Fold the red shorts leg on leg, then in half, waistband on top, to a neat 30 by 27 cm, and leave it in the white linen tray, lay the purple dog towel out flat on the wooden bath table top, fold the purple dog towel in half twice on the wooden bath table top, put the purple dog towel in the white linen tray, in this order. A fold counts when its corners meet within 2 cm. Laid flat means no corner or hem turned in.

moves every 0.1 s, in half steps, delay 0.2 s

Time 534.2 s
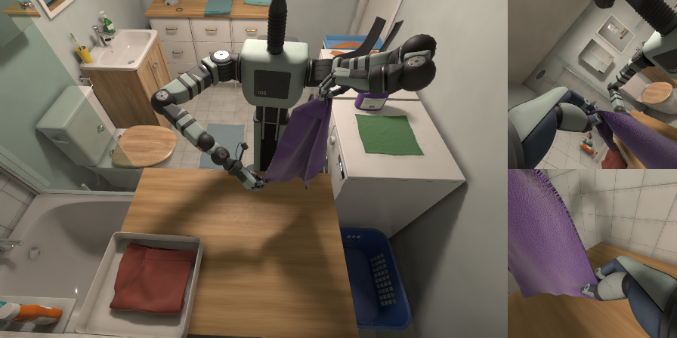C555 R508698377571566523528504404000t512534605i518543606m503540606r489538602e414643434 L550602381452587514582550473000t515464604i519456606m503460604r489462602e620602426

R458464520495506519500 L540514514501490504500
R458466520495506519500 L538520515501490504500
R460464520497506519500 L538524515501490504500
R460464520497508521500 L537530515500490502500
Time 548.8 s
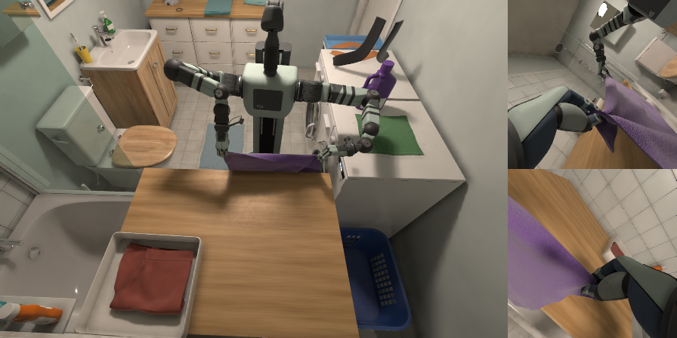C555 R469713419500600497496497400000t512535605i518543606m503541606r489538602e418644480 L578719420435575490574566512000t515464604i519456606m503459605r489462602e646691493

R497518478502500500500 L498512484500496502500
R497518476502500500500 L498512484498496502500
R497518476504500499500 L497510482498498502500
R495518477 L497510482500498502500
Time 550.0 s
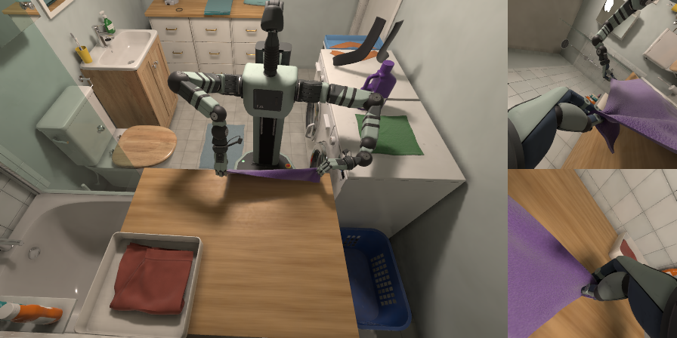C555 R468725402500600504497504400000t512535605i518543606m503541606r489538602e423651468 L577727406432572486571569515000t515464604i519456606m503459605r489462602e644685480

R498510474504502499500 L497504480
R498510474504500499500 L497504478498496502500
R496508472502500500500 L499502478
R496510472502500500500 L497502478
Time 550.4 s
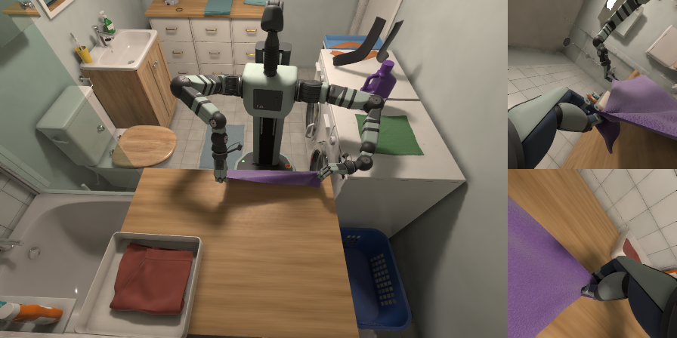C555 R468727396500600507496507400000t512535605i518543606m503541606r489538602e425653465 L577728401432572485570570516000t515464604i519456606m503459605r489462602e642685476

R496508472504500499500 L497502476500496500500
R498508470504500499500 L498502474
R498508470504500499500 L498500474500496502500
R498508470504500499500 L497500476
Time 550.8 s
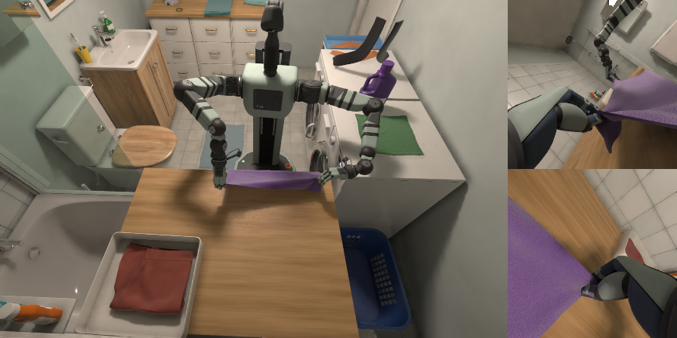C555 R467730388500599510496510401000t512535605i518543606m503541606r489538602e430655460 L577729395432571483569570517000t515464604i519456606m503459605r489462602e639685469

R496506470 L497500476498496500500
R496504472502500500500 L496500474498496500500
R498504474504500499500 L499500476
R497504476 L499498480500498502500
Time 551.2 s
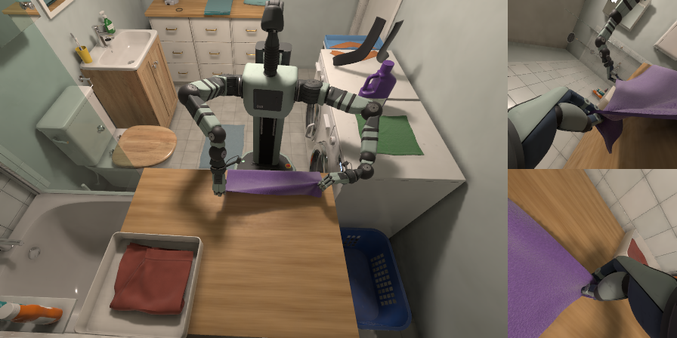C555 R467731382500599512497512401000t512535605i518543606m503541606r489538602e434657457 L576729389432570481568571519000t515464604i519456606m502459605r489462602e638686466

R498502484502500500500 L498498486
R499500490 L497498490
hold
hold
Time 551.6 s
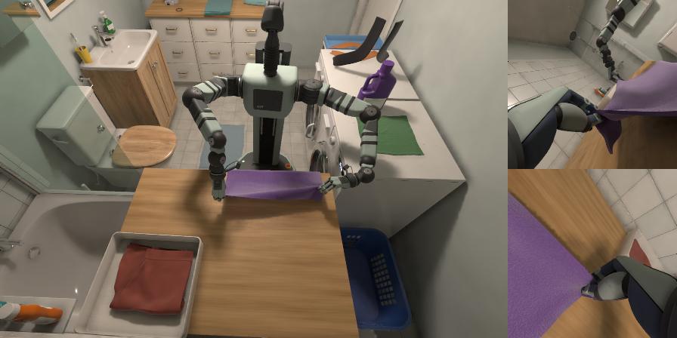C555 R467732377501599515497515401000t512535605i518543606m503541606r489538602e438659453 L576730385431570480567572520000t515464604i519456606m502459605r489462602e635687462

hold
hold
hold
hold
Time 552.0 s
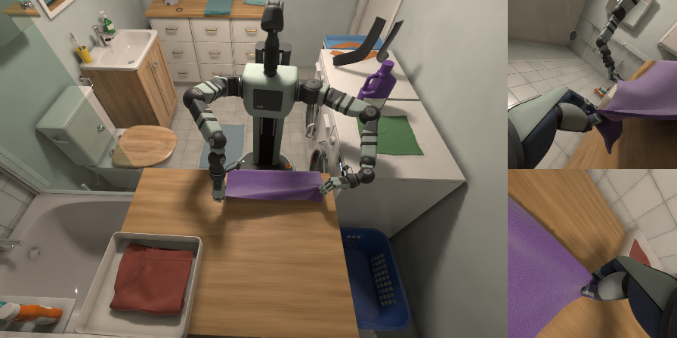C555 R467732377501599515497515401000t512535605i518543606m503541606r489538602e439659453 L576730384431570480567572519000t515464604i519456606m502459605r489462602e635688461

hold
hold
hold
hold
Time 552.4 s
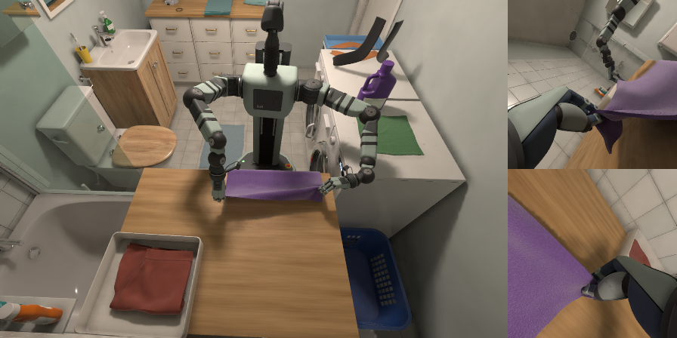C555 R467732377501599515497515401000t512535605i518543606m503541606r489538602e439659453 L576730384431570480567572520000t515464604i519456606m502459605r489462602e635688461

hold
R498500500 L498498500
R497500496 L499498496
R497502494 L499498494500498500500
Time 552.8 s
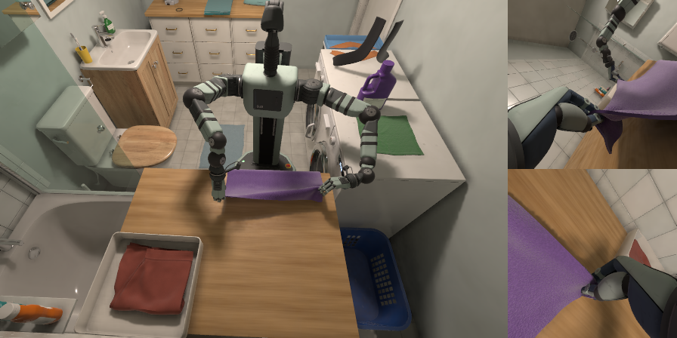C555 R467732376501599515497515401000t512535605i518543606m503541606r489538602e439659453 L576730384431570480567572520000t515464604i519456606m502459605r489462602e635688461

R497502492 L497498492
R499502490 L498498488
R498502486 L498498486
R498504486 L498498486500498500500
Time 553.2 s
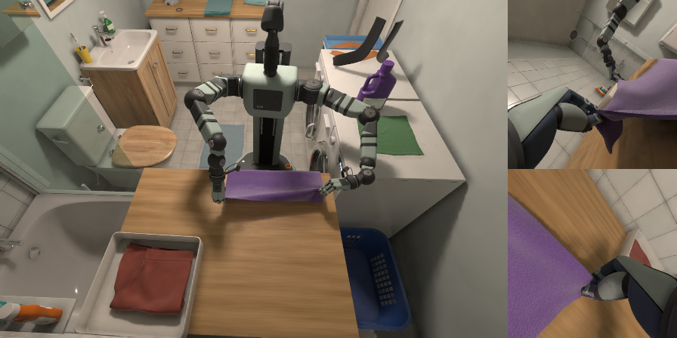C555 R467733374501599515497515401000t512535605i518543606m503541606r489538602e441660452 L576730381431570480567572520000t515464604i519456606m502459605r489462602e633688459

R496504488 L498500486
R496504488 L498500488
R496502488 L496498488500498500500
R498502488 L498498486
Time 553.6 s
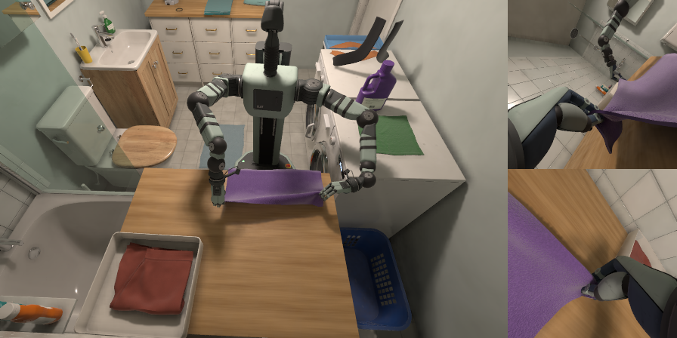C555 R467734371501599515497515401000t512535605i518543606m503541606r489538602e444662450 L576730378431570479567572521000t515464604i519456606m502459605r489462602e631690456

R498504486 L500498486
R498504486 L498498486498498500500
R498504488 L498498486
R496502488 L498498486500498500500
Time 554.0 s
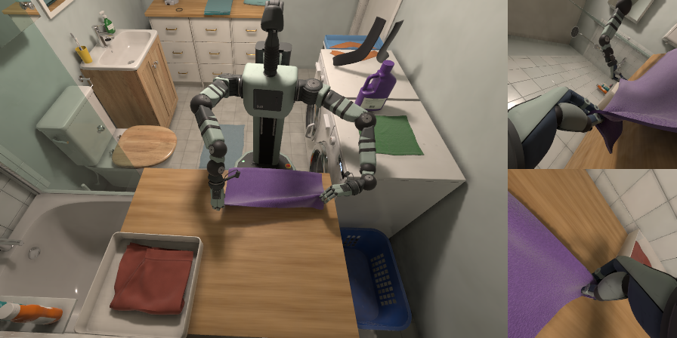C555 R467735367501599515497515401000t512535605i518543606m503541606r489538602e447664448 L576731374432570478566572521000t515464604i519456606m502459605r489462602e629692454

R496502488 L496498488
R498504488 L498498488
R498504488500502500500 L498498486500498500500
R496504486 L498500486
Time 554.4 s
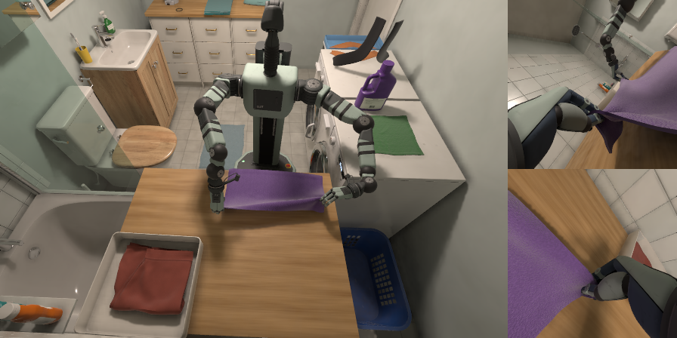C555 R466736364500599515497515401000t512535605i518543606m503541606r489538602e450666447 L576731371432570478566572522000t515464604i519456606m502459605r489462602e627693452

R496504488 L498500488
R499502490 L496498488
R499502492 L497498490500498498500
R497500496 L497496494
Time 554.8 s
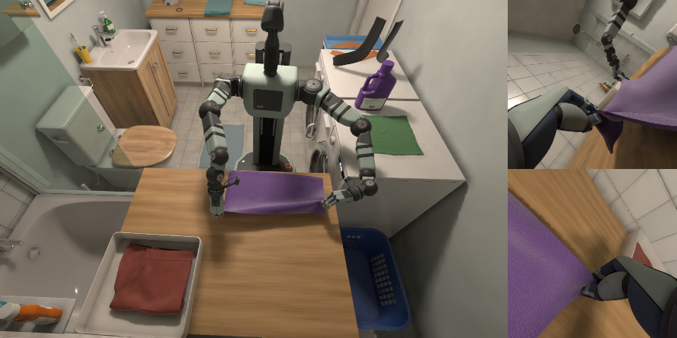C555 R466737360501599515496515401000t511535605i518543606m503541606r489538602e456670445 L576731367432570477566572522000t515464604i519456606m502459605r489462602e623696449

R498500498 L499496496
hold
hold
hold
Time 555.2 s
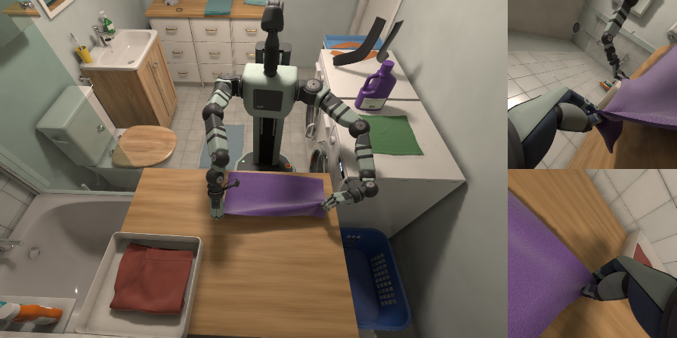C555 R466737359500599515496515401000t511535605i518543606m503541606r489538602e458671444 L576731365432570477566571523000t515464604i519456606m502459605r489462602e622696448

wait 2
R497498506 L499496504
hold
R497498506 L497496505
hold
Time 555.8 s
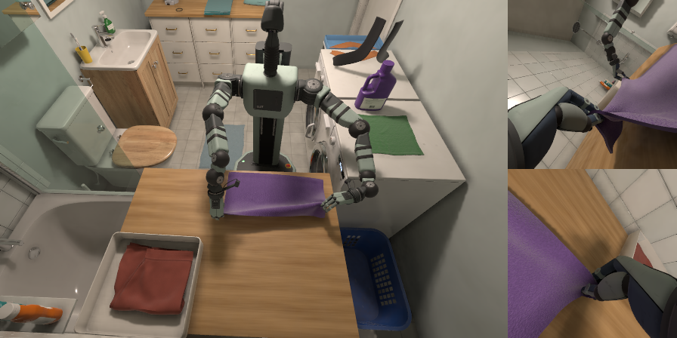C555 R466737359500599515496515401000t511535605i518543606m503541606r489538602e458671444 L576731365432570477566571523000t515464604i519456606m502459605r489462602e622696448

hold
R499500506 L499500504
R499502506 L499502506
R497504506502500500500 L499506506
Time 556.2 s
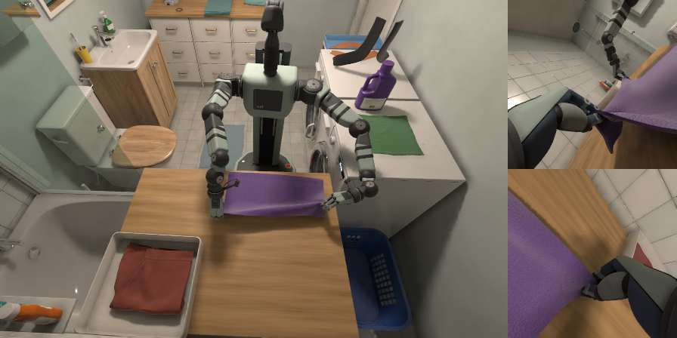C555 R466737359500599515496515401000t511535605i518543606m503541606r489538602e457671444 L576731365432570477566571523000t515464604i519456606m502459605r489462602e622696448

R497506506 L499508508
R499506508502500500500 L497510508
R499508508 L499512510
R497508508502500500500 L500512512
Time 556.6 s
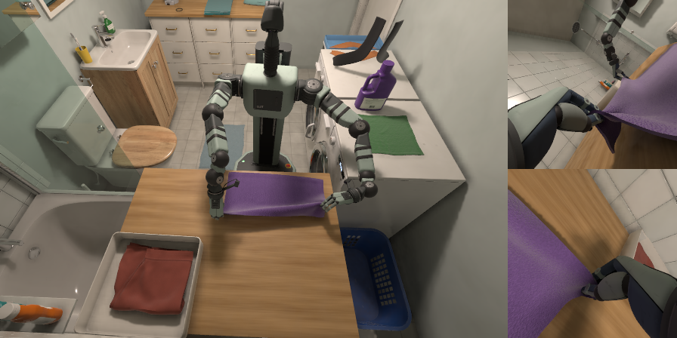C555 R466738359500599516496516401000t511535605i518543606m503541606r489538602e457672444 L576733366432570477566572523000t515464604i519456606m502459605r489462602e623697448

R497506510 L498512512
R499504510 L498510512
R499502510502500500500 L498508514
R499504510 L498510516
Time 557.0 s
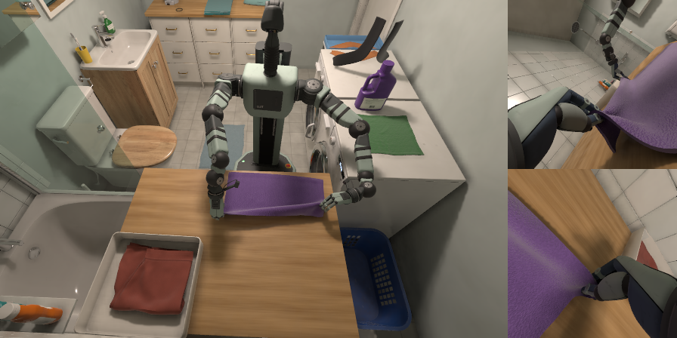C555 R466740361500599517497517402000t511535605i518543606m503541606r489538602e457672444 L576736368432570477566571523000t515464604i519456606m502459605r489462602e623698449

R500504512 L498510516
R497504510 L498508516
R497504510 L498506516
R499504510502500500500 L498508516
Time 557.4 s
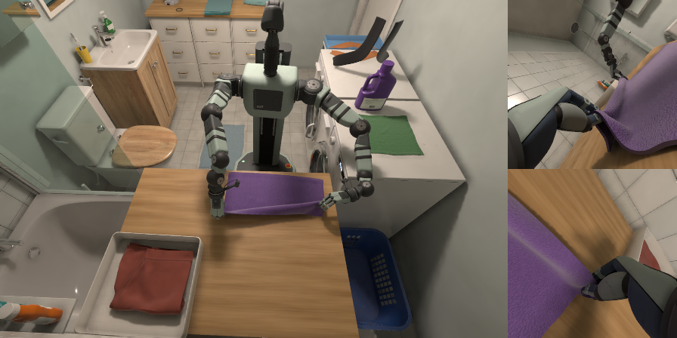C555 R466741362500598518497518402000t511535605i518543606m503541606r489538602e455671444 L576739371432570477566571523000t515464604i519456606m502459605r489462602e625698451

R499502510 L500508516
R499504510 L501508518
R497502510 L499506518
R497502510 L498504516
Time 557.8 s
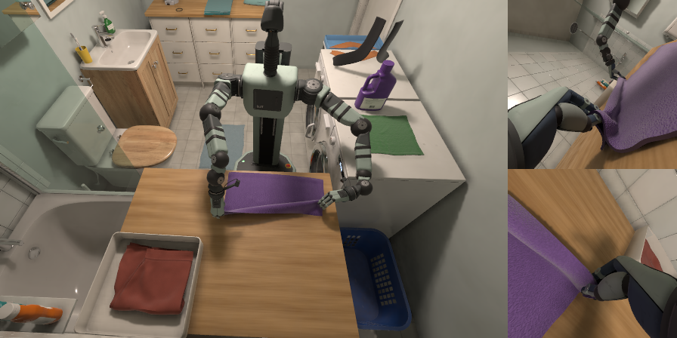C555 R466742363500598519497519402000t511535605i518543606m503541606r489538602e454671445 L576741374432570477566572523000t515464604i519456606m502459605r489462602e627698453

R499502510 L498506516
R499502508 L499506518
R497502508502500500500 L501506518
R497502508 L498504516
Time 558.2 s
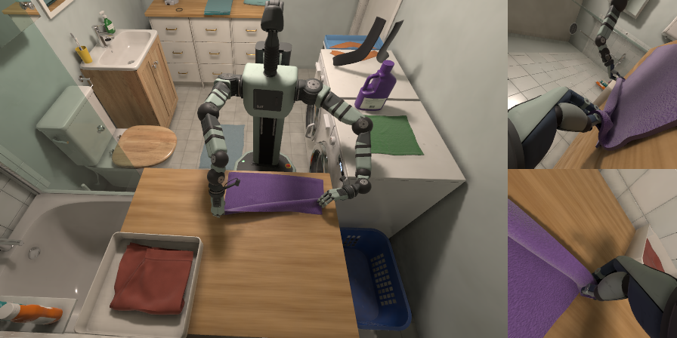C555 R466743365500598519497519402000t511535605i518543606m503541606r489538602e452670445 L576743377432570477566572523000t515464604i519456606m502459605r489462602e629697454

R499502508 L498502514
R499502508 L500500512
L499500508
L499500506
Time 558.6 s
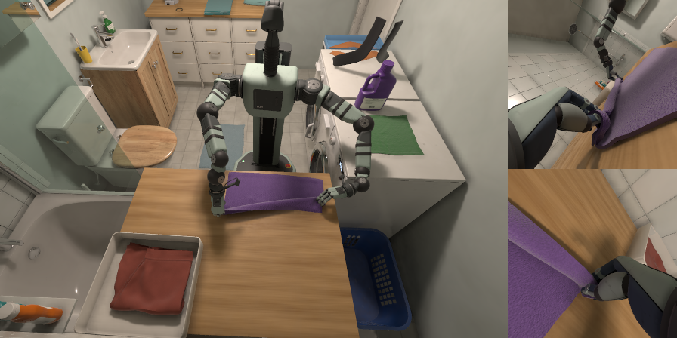C555 R466744366500598520497520402000t511535605i518543606m503541606r489538602e452670445 L576744380432570477566572523000t515464604i519456606m502459605r489462602e630697456

hold
hold
hold
hold
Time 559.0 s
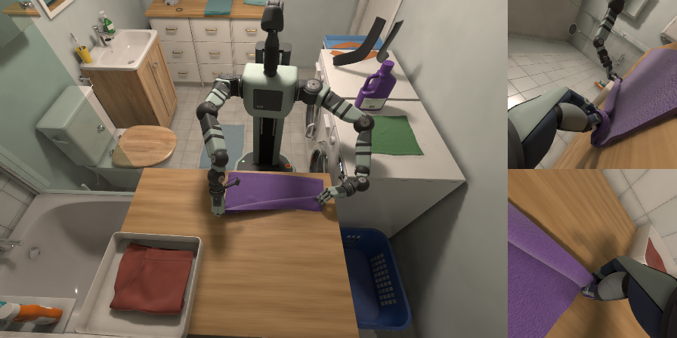C555 R466744366500598520497520402000t511535605i518543606m503541606r489538602e452670445 L576745381432570477566572523000t515464604i519456606m502459605r489462602e630697456

hold
R498498502
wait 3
R498500502 L498496498
R498500498 L497496494
R497500496 L499496492
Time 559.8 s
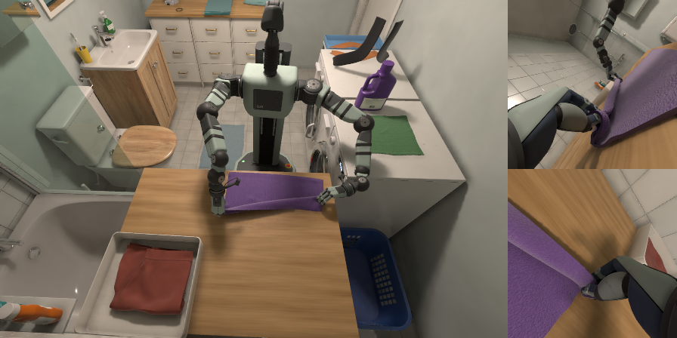C555 R466744366500598520497520402000t511535605i518543606m503541606r489538602e452670445 L576744380432570477566572523000t515464604i519456606m502459605r489462602e630697456

R499498494498500500500 L498496488
R499498492 L498496484
R497500492 L497498482
R499500492498500500500 L497498480
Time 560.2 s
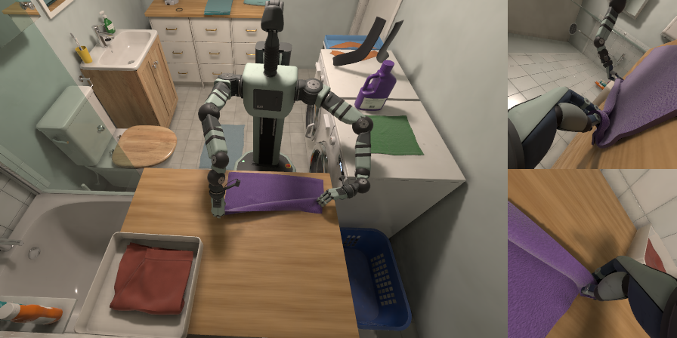C555 R466744364500598519497519402000t511535605i518543606m503541606r489538602e454672444 L576744377432570477566572523000t515464604i519456606m502459605r489462602e628698454

R499498490 L497496480
R497498492498500498500 L497496480
R497500494498500498500 L497498480
R497500492 L497498480
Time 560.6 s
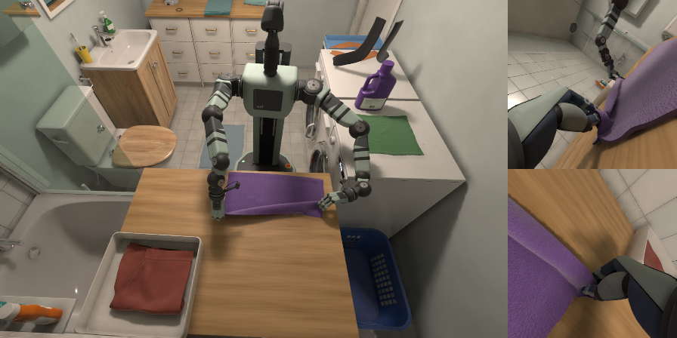C555 R466744361500598518497518402000t511535605i518543606m503541606r489538602e457674444 L576744372432570477566572523000t515464604i519456606m502459605r489462602e624701450

R499500492498500500500 L497498480
R499502494496500501500 L497500482
R497504494 L497500482
R497502496i496471483 L496500484
